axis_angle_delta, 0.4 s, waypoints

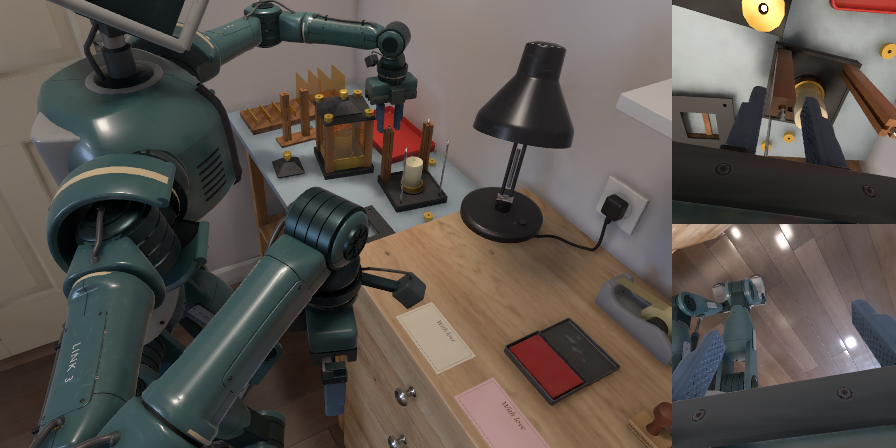R 269 -349 1075, 0 -1 -100, 0 -100 1, 110. L 496 362 952, 1 -3 -100, 99 17 0, 32. Base. Camera 235 -692 1597, 9 74 -67, 99 -13 0

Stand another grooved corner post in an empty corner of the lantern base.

right position: 0.0 0.0 0.0
left position: -3.1 3.0 5.0; rotation: 0.00 -0.02 -1.00 10.1; gripper: 3.6
base: 0.0 0.0 0.0
